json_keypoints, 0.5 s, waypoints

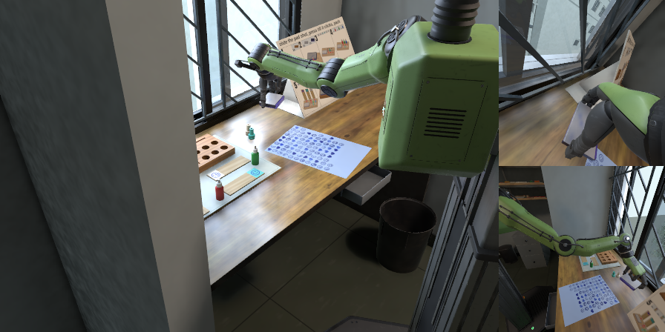R 468 -660 851, 0 0 -100, -21 -98 0, 82, tips 15 -3 125, 24 94 125, 6 94 125, -10 43 55. Base. Camera 213 774 1552, 19 -80 -57, -98 -21 -2
{"arm": {"points": [468.1, -660.2, 970.9, 478.4, -610.3, 850.9, 456.9, -710.2, 850.9], "thumb": [15.2, -3.1, 125.1], "index": [23.6, 93.9, 125.3], "middle": [5.9, 94.2, 125.0], "ring": [-10.2, 42.8, 55.3]}, "base": [0.0, 0.0, 0.000]}

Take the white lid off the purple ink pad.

{"arm": {"points": [467.4, -659.8, 1093.8, 476.4, -616.5, 974.0, 458.3, -701.9, 973.6], "thumb": [15.9, 32.3, 125.1], "index": [22.3, 72.9, 125.3], "middle": [6.3, 74.8, 122.9], "ring": [-10.1, 41.9, 55.8]}, "base": [-0.1, 0.0, 0.000]}
